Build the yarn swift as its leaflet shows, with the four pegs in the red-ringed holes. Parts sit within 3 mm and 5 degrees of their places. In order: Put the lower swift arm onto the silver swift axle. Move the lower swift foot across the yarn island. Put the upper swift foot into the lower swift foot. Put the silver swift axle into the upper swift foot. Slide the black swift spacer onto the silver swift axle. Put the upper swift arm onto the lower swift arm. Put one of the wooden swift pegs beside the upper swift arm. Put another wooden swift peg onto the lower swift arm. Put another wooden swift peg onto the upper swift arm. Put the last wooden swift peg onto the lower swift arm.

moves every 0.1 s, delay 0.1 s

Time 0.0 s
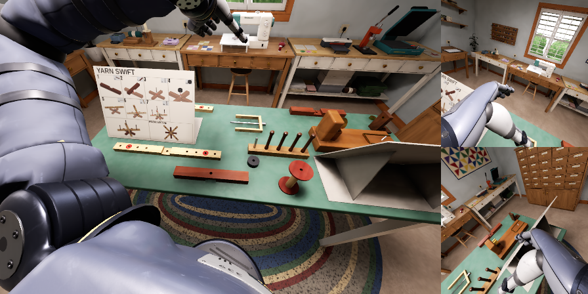C550 R612549296460559570591522534096t515488623i521606624m504606625r487607622l472604602e631570199 L504526367560562550557511419096t515512623i521394624m504394625r487393622l472396602e413523329 E528550

hold
R500498500 L500498500
R500493500e500493500 L500493500e500493500
R500486500e500486499 L500486500e500486500
R500480499e500480500 L500480499e500480500
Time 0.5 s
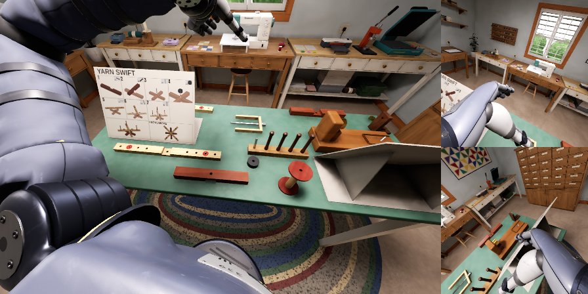C550 R612549296459559569591522534096t515488623i521606624m504606625r487607622l472604602e631571199 L504526367560562550557511419096t515512623i521394624m504394625r487393622l472396602e413523329 E528550

R500475499e501478503 L499475499e501478500
R500474500e501477504 L500473500e501477500
R500477501e500478502 L500477501e500479500
R500480500e500480500 L500480500e500479500
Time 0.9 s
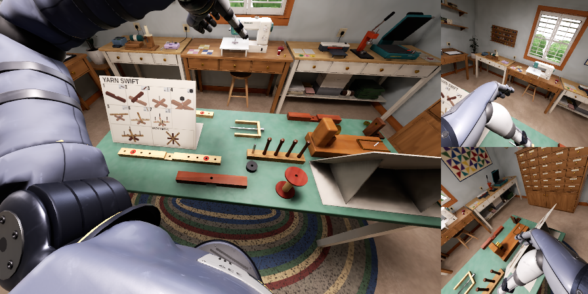C550 R612547296460560569591522534096t515488623i521606624m504606625r487607622l472604602e631570200 L504524367560562550557511419096t515512623i521394624m504394625r487393622l472396602e414523329 E528550

R500480500e500480500 L500480500e500480500
R499481500e500480499 L500481499e500481500
R500481500e500481499 L500481500e500481500
R500481500e500481500 L500481500e500481500
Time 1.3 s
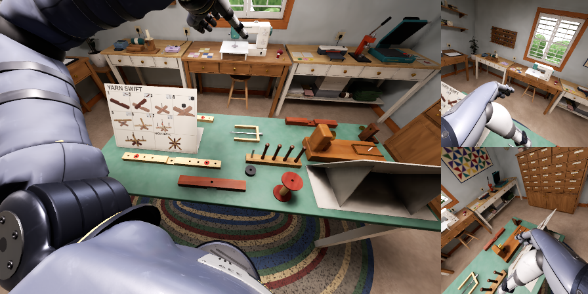C550 R612547296460559569591522534096t515488623i521606624m504606625r487607622l472604602e631570200 L504524367560562550557511419096t515512623i521394624m504394625r487393622l472396602e414523329 E528550

R500481500e500481500 L500482500e500481500
R500481500e500481500 L500482500e500481500
R500481500e500481500 L500481500e499481500
R500481500e500481499 L499481500e500481500
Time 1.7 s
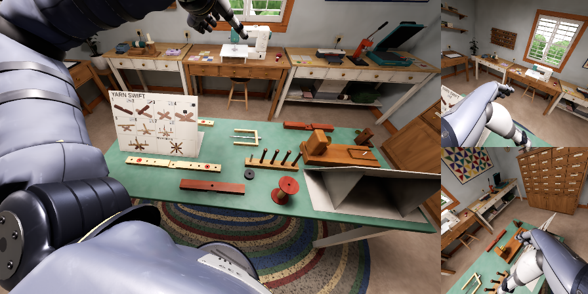C550 R612547296460559569591522534096t515488623i521606624m504606625r487607622l472604602e631570200 L504525367560562550557511419096t515512623i521394624m504394625r487393622l472396602e414523329 E528550

R500484500e499482497 L499484500e499482500
R500490500e499486495 L500490500e499486501
hold
hold
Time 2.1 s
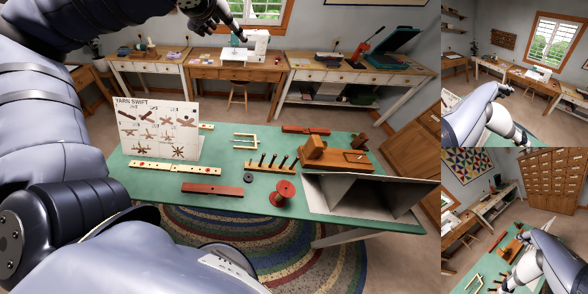C550 R612549296460559570591522534096t515488623i521606624m504606625r487607622l472604602e631570199 L504526367560562550557511419096t515512623i521394624m504394625r487393622l472396602e414523329 E528550

R500500500
L500499500
hold
hold
Li501500500r500505501
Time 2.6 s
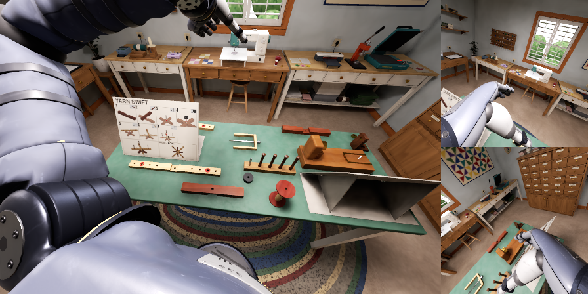C550 R612549296460559570591522534096t515488623i521606624m504606625r487607622l472604602e631570199 L504526367560562550557511419096t515512623i521394624m504394625r487393622l472396602e414523329 E528550

Lm501500500r500528499l501515506
Li502500500m502500500r501560477l505546502
Lr502557452l507562477
Lr505531448l506545454
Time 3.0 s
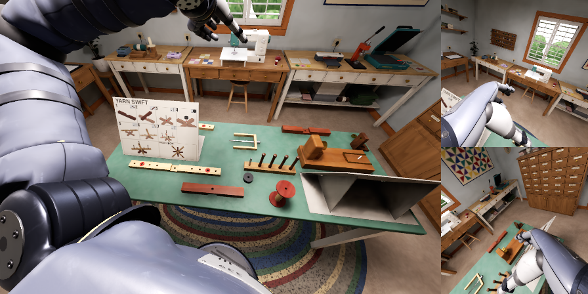C550 R612549296460559570591522534096t515488623i521606624m504606625r487607622l472604602e631570199 L504526367560562550557511419096t515512623i523395624m505394625r486443609l473431608e413523329 E528550

Lr502506470l504516459
Lr500500490l501501481
Lr500500498l501500497
L498504500t500494501i500510501m500507500r500500498l501500497
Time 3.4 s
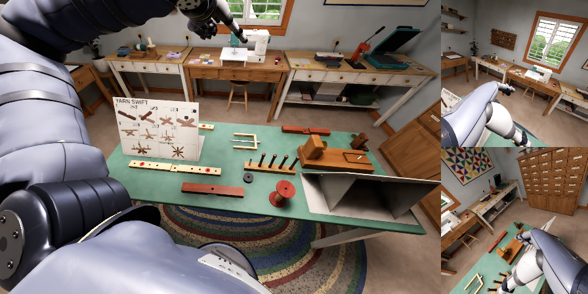C550 R612549296460559570591522534096t515488623i521606624m504606625r487607622l472604602e631570199 L504526367560562550557511419096t515512623i523394624m506394625r490460568l479461562e414523329 E528550

L492513498499502502500t500488501i500515501m500512500l500499497
L485524497498504503500t500488501i501513500m500512500
L479534496498505505500t500487500i501511500m500512500
L475541495498506506500t500488500i500512500m500512500
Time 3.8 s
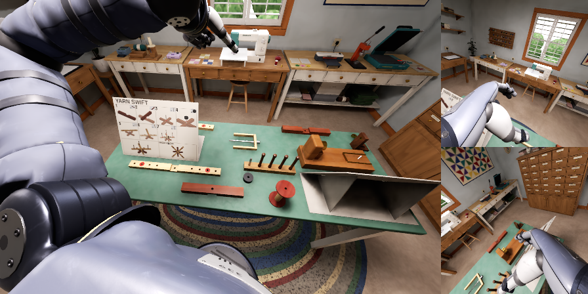C550 R612549296459559570591522534096t515488623i521606624m504606625r487607622l472604602e631570199 L500534366560565547554511416077t515500624i524410625m506406625r490460566l479461560e409527329 E528550

L474544495497507506500t500487500i500505500m500512500
L474545494497507506500t500495500i500505500m500505500
L474545494497507506500t500496500i500503500m500505500
L474545494497507506500t500499500i500501500m500501500
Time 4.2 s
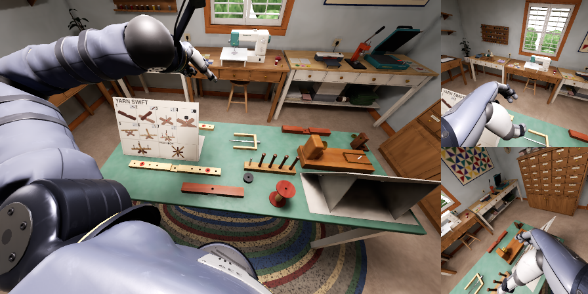C550 R612549296460559569591522534096t515488623i521606624m504606625r487607622l472604602e631570199 L489553363558572539544513411054t515488624i524419625m506418625r490460566l479461560e396540322 E528550

L474545495497507506500t501486498i499507499m500508498r500500499l500500499
L474545495497506506500t500499500i500501500m500501500r500501500l501500500
L474545495497506506500t501486498i499508499m500508499r500500499l500500499
L474545495497507506500t499505501i500498501m501498501r500500501l500500501
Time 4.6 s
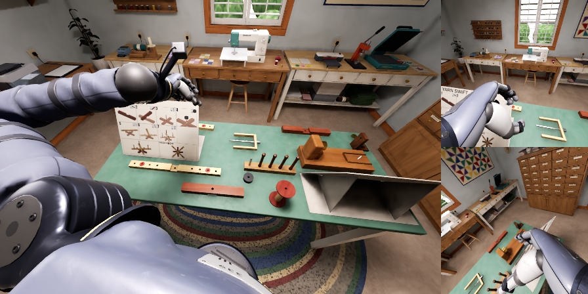C550 R612549296460559569591522534096t515488623i521606624m504606625r487607622l472604602e631570199 L477573361554578530534512407043t516481624i523423625m506423625r490460565l479461559e383551309 E528550

L474544495497507507500e482518462
L474544494497507507500e485516464
L475545494497506506500t500503500m500499500e486511465
L474546494497506506500e489506467
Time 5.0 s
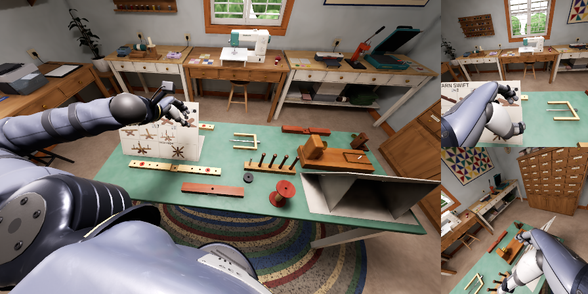C550 R612549296460559570591522534096t515488623i521606624m504606625r487607622l472604602e631570199 L466593358549585521522511403047t515484625i523422626m507422625r490460566l478461560e375559293 E528550

L474545494497507506500e492505470
L474545494497507506500
L474545494498506506500
L474545494497506506500
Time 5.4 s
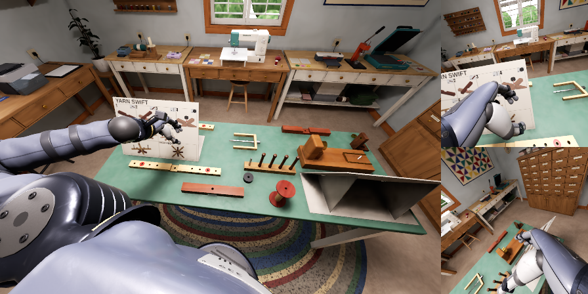C550 R612549296460559570591522534096t515488623i521606624m504606625r487607622l472604602e631570199 L455613356543589513512508401048t515485624i523422626m507422625r490460566l478461560e371561280 E528550

L475545495497507506500
L475545495497507507500
L475545495497506507500e500501500
L475545494497506506500e501503503
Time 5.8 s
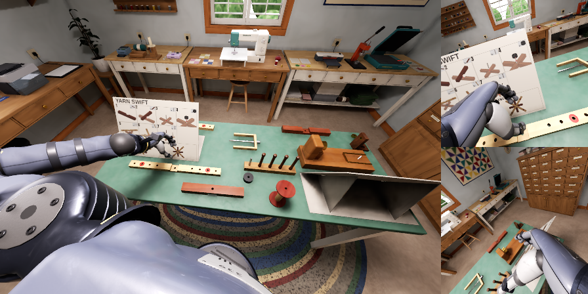C550 R612549296460559570591522534096t515488623i521606624m504606625r487607622l472604602e631570199 L443633353535593505501505400048t515485624i523422626m507422625r490460566l478461560e370558277 E528550

L475544495498507506500e502500509
L477539495498506505500e503498513
R500500500 L483529496498504504500e503496514
L489519497499503503500e502495511
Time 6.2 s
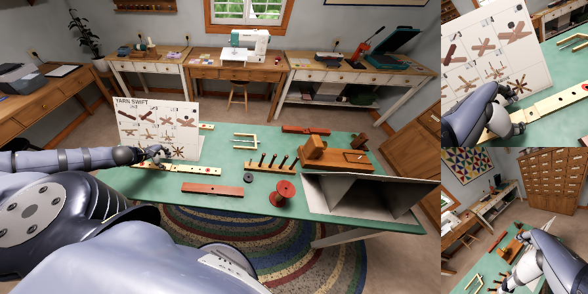C550 R612549296460559570591522534096t515488623i521606624m504606625r487607622l472604602e631570199 L433650350528596499492501400048t515485624i523422626m507422625r490460566l478461560e371558280 E528550

L495510499
L498504499
L500501500
Le501495506
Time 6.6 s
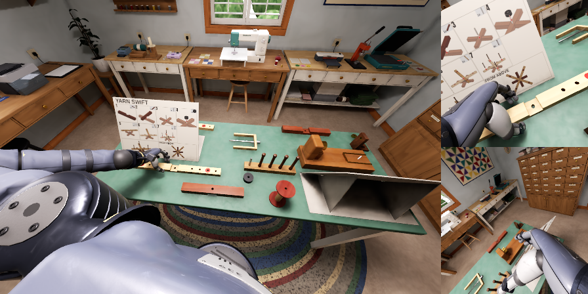C550 R612549296460559570591522534096t515488623i521606624m504606625r487607622l472604602e631570199 L431655350526596498490501401048t515485624i523422626m507422625r490460566l478461560e371558283 E528550

hold
hold
hold
hold
L501507502499500501500
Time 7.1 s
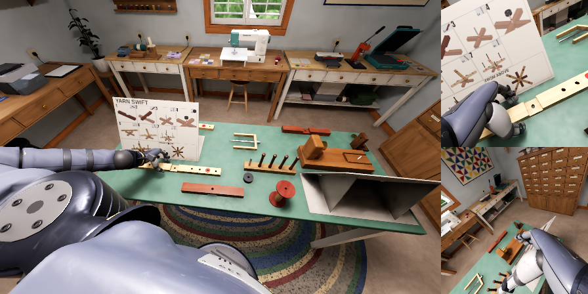C550 R612549296460559570591522534096t515488623i521606624m504606625r487607622l472604602e631570199 L431655350526596498490500401048t515485624i523422626m507422625r490460566l478461560e372557284 E528550

L502514503499501501500
L501518503e505504516
L500516501e505502515
L500510500
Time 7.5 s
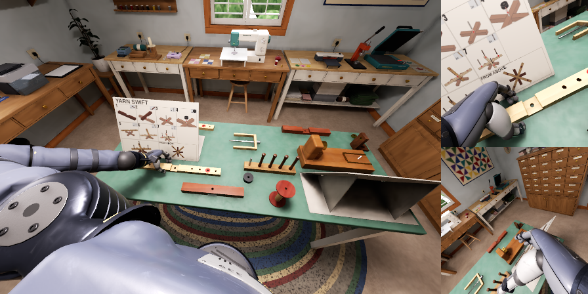C550 R612549296460559570591522534096t515488623i521606624m504606625r487607622l472604602e631570199 L431660351525597497489500401048t515485624i523422626m507422625r490460566l478461560e373558289 E528550

hold
hold
Lm500499501
Lt500495500i500505500m500503501
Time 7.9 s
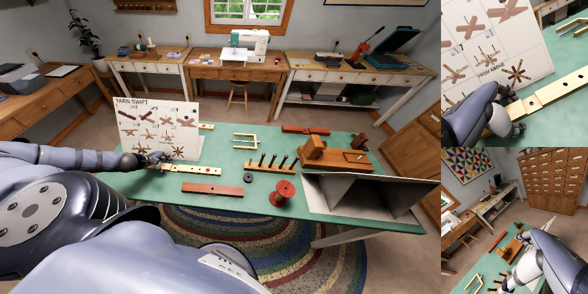C550 R612549296460559570591522534096t515488623i521606624m504606625r487607622l472604602e631570199 L431662351525597497489500401047t515485624i523422626m507422625r490460566l478461560e374558292 E528550

Li500506500m500504501
Lt500495500i500507500m500504501
L500502498t500496500i500507499m500505500
Lt500496500i500507499m500505500
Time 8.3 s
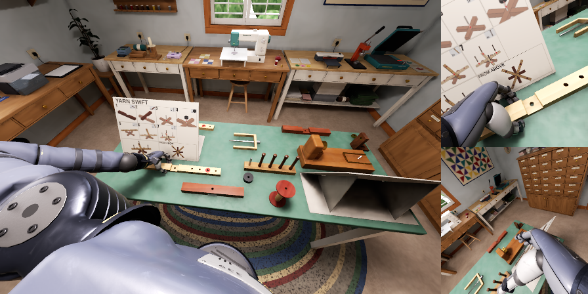C550 R612549296460559570591522534096t515488623i521606624m504606625r487607622l472604602e631570199 L431662351525597497489500401039t515480624i523428626m507424625r490460566l478461560e374558291 E528550

Lt500496500i500502500m499505500
Lt500501500i500501500m499505500
Lm500505500
Lm500505500
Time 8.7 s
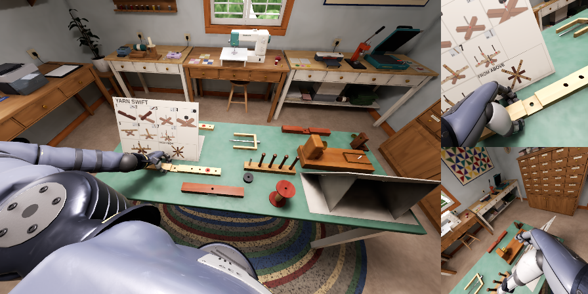C550 R612549296460559570591522534096t515488623i521606624m504606625r487607622l472604602e631570199 L431662351525597497489500401034t515479625i524430626m506429625r490460566l478461560e374558291 E528550

hold
Lt501491499i500505499l500500499
Lt502473492i499514496m499510496r500500497l500500497
Lt504459484i498521493m499518492l501500497
Lt505456480i497524491m499521490r500500497
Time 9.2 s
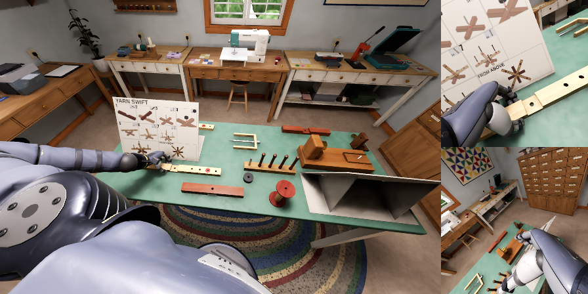C550 R612549296460559570591522534096t515488623i521606624m504606625r487607622l472604602e631570199 L431662351525597497489500401030t515477624i524432625m506431625r490460565l478461558e374558291 E528550

Lt505456480i496525491m499522491r500500497l501499498
Ll501500498
Lr500500497l500500498
Lr500500497l500500498
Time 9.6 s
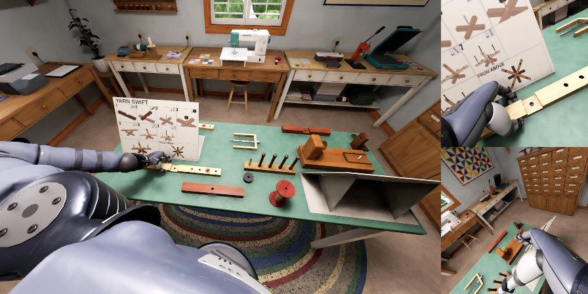C550 R612549296460559570591522534096t515488623i521606624m504606625r487607622l472604602e631570199 L431662351526597497489500401029t515476624i523432625m507432625r490460561l479460555e374558291 E528550

hold
Lr500499497l500499498
L499498500499500497500
L499493500499500493500
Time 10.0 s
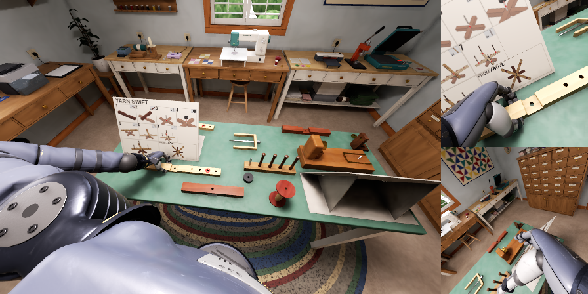C550 R612549296460559570591522534096t515488623i521606624m504606625r487607622l472604602e631570199 L431662351526597497489500401029t515476624i523432625m507432625r491459558l479460553e374558291 E528550

L500481501500500493500t505459483i498523492m498520492r499499499l500499498
L504470501500499496500t504467488i499519494m498517494r499499498
L514463505500498499500t503468489m499516494
L525460509500498501500t504466488r500498499
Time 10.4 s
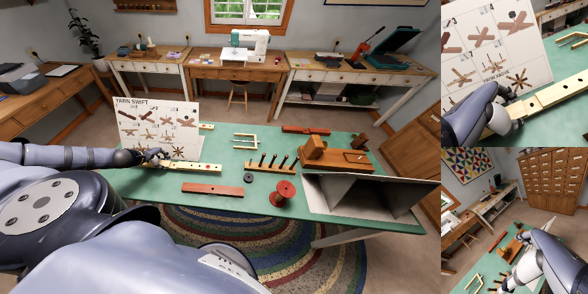C550 R612549296460559570591522534096t515488623i521606624m504606625r487607622l472604602e631570199 L433653351533594497490500401030t515477624i524432626m506432625r490458556l478458551e373555287 E528550

L531459512500498501500t505462484i497521493m499519492
L532460512500497501500t505457481i496523492m499521491
L532460511500497501500t506456480i496524491m499522490
L531460511500497502500
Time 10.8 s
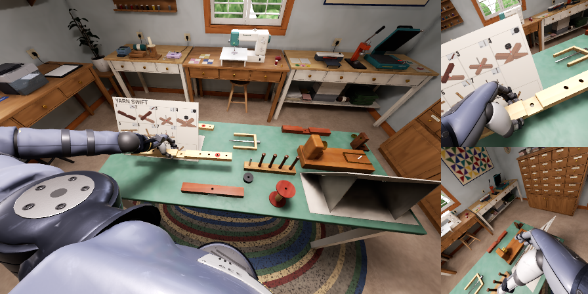C550 R612549296460559570591522534096t515488623i521606624m504606625r487607622l472604602e631570199 L445636356531595498494500400029t515477624i524432626m507432625r490457556l478458551e373549289 E528550

L531460511500497502500
L532461512500497501500
L532461512500497501500
L531461512500498501500
